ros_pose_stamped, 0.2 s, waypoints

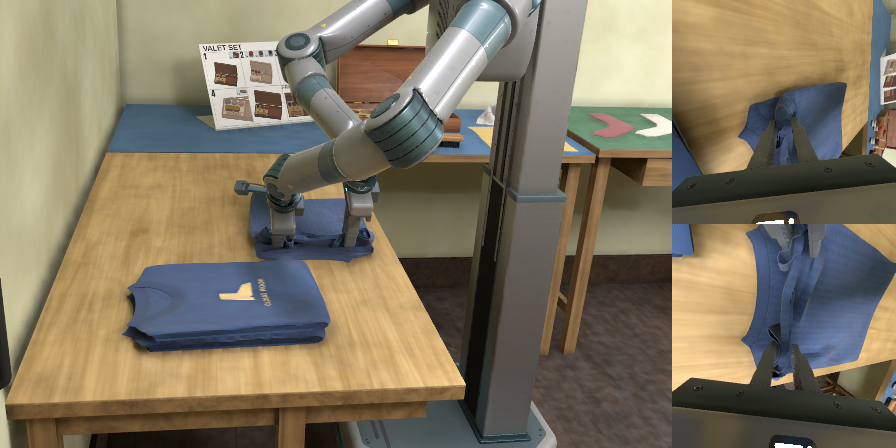R 320 112 39, -1 -45 -89, -1 -89 45, 26. L 481 112 41, -1 -67 -74, -1 -74 67, 26. Base. Camera 629 1707 710, -16 -92 -37, -99 15 5
right_pose: {position: {x: 0.3205, y: 0.1120, z: 0.0389}, orientation: {x: 0.973, y: -0.003, z: -0.002, w: 0.232}}
right_gripper: {position: 0.0264}
left_pose: {position: {x: 0.4808, y: 0.1117, z: 0.0408}, orientation: {x: 0.934, y: -0.006, z: -0.001, w: 0.358}}
left_gripper: {position: 0.0259}
base: {forward: 0.0000, left: 0.0000, turn_left: 0.000}

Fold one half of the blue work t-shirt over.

right_pose: {position: {x: 0.3202, y: 0.1136, z: 0.0390}, orientation: {x: 0.973, y: -0.003, z: -0.002, w: 0.232}}
left_pose: {position: {x: 0.4810, y: 0.1136, z: 0.0409}, orientation: {x: 0.935, y: -0.006, z: 0.000, w: 0.354}}
base: {forward: 0.0006, left: 0.0002, turn_left: 0.000}
